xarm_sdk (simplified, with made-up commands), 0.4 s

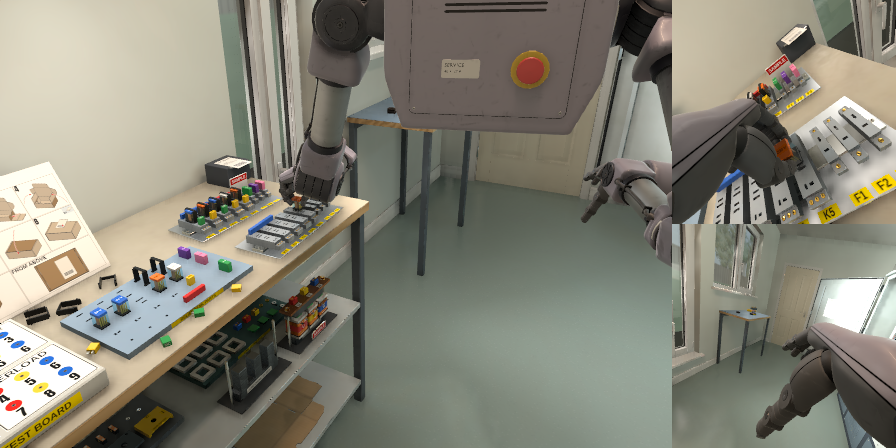R 316 -239 211, 45 38 -81, 89 -17 42, 96, tips 15 -12 123, 26 105 124, 5 106 125, -16 106 122, -40 102 103. L 473 502 69, 0 1 -100, -23 -97 -1, 22, tips 14 -30 123, 22 -66 125, 5 -66 125, -12 -43 55, -28 -40 51. Base. Camera -803 2 655, 86 26 -44, 27 -96 -3
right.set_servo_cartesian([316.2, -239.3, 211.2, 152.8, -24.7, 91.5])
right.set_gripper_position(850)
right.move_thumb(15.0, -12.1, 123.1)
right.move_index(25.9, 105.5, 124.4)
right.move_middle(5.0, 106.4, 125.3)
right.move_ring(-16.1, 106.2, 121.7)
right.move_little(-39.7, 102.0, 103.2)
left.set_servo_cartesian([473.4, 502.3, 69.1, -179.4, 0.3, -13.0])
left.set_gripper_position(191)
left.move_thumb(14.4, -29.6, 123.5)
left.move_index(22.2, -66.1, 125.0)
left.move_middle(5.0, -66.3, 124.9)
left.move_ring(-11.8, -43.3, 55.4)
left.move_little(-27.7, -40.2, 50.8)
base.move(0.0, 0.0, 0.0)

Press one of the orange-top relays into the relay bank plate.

right.set_servo_cartesian([315.9, -239.5, 210.8, 152.8, -24.7, 91.5])
right.move_index(25.9, 105.4, 124.4)
right.move_ring(-16.1, 106.2, 121.8)
left.set_servo_cartesian([471.2, 499.9, 57.7, -179.4, 0.3, -13.0])
left.set_gripper_position(59)
left.move_thumb(19.1, -64.6, 107.5)
left.move_index(20.3, -47.2, 118.2)
left.move_middle(5.0, -47.6, 116.8)
left.move_ring(-11.7, -42.9, 55.8)
left.move_little(-27.6, -40.3, 50.9)
base.move(-0.1, 0.1, 0.0)
